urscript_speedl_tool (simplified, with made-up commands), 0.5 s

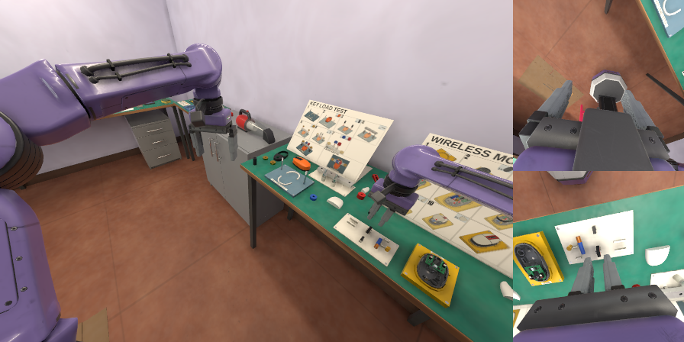R 377 435 342, 0 100 0, -63 0 78, 21. L -116 253 430, 0 100 0, 97 0 -22, 94. Base. Camera 1336, 0 60 80, 100 0 0

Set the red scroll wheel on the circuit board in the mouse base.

right: speedl(in_tool([0.001, -0.001, 0.078, 0.00, 0.00, -0.02]), a=5)
right: rq_move(197)
left: speedl(in_tool([0.000, 0.000, 0.000, 0.00, 0.00, 0.00]), a=5)
left: rq_move(0)
set_base([0.000, 0.000, 0.000])
